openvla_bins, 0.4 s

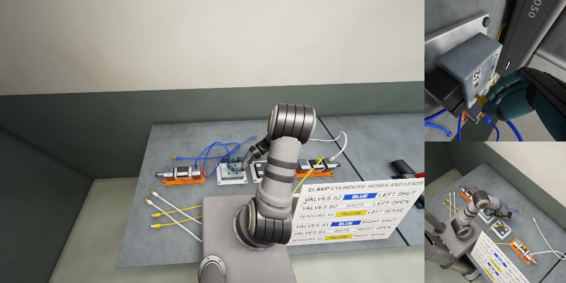R 86 108 681, -88 5 47, -20 87 -46, 7, tips 14 28 105, 20 49 105, 4 48 105. Base. Camera 1543, 0 -59 -81

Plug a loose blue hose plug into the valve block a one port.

128 131 132 128 128 128 0 129 132 125 128 126 127 128 126 127 128 128 128
